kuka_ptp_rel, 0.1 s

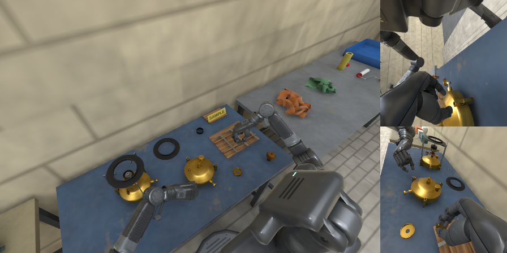R joints 28 46 -3 101 85 -98 -19, 408 -301 161, -23 18 -96, 66 75 -2, 1, tips 15 38 124, 25 53 126, 6 55 126, -10 42 56, -22 42 51. L joints 47 48 -63 113 106 -53 -112, 363 41 97, 43 -57 -71, 76 65 -6, 15, tips 15 -26 125, 15 -68 125, 7 -43 74, -10 -40 66, -22 -39 60. Torso joints 360. Base. Camera 39 205 939, 59 -33 -74, -54 -84 -5

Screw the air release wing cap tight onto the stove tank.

R: PTP_REL {A1 4.59, A2 -1.05, A3 -5.14, A4 -1.66, A5 3.08, A6 -0.41, A7 -2.86}
R: GRIP(0.5)
L: PTP_REL {A1 -0.04, A2 0.00, A3 -0.01, A4 -0.05, A5 0.02, A6 0.01, A7 -0.08}
L: GRIP(14.9)
